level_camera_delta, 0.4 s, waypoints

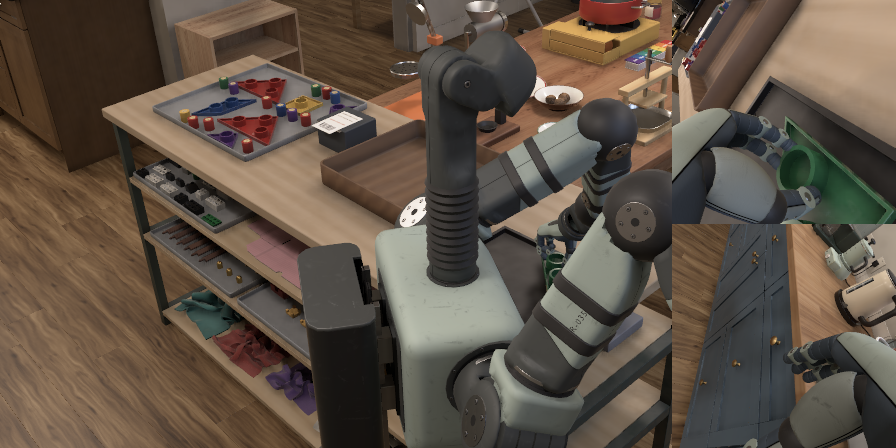R 515 834 598, 0 100 0, 99 0 11, 81, tips 13 -10 103, 18 89 104, 3 90 105, -11 90 102. L 354 986 1382, 1 100 3, 49 2 -87, 31, tips 15 -22 104, 21 -67 106, 3 -64 105, -9 -34 56. Base. Camera 1039, -5 53 85, 100 9 0

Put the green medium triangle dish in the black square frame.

R500500500500500500500 L504502499500500500485t502476491i498514498m501511496r500500500 B500500500
